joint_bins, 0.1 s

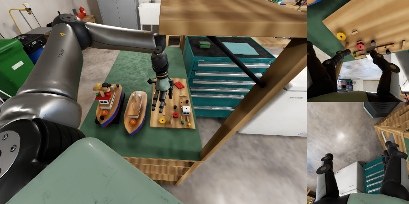R joints 1 130 10 126 -70 37 46, 379 -396 1134, 0 1 -100, 0 100 1, 126, tips 0 -75 145, 23 74 147, 0 74 147, -23 74 147. L joints 110 46 -119 96 -63 26 -38, 544 225 967, -7 -30 -95, 100 -1 -7, 50, tips 0 41 145, 23 -103 129, 0 -26 147, -23 -102 129. Torso joints 741. Base. Head 33 48. Camera 120 42 1466, 56 36 -75, 54 -84 0

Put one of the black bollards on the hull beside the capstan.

128 128 128 128 128 128 128 255 128 128 128 128 128 128 128 128 128 128 128 128 120 126 132 121 135 125 139 80 128 125 128 128 128 128 128 128 128 128 128 128 128 128 128 128 128 128
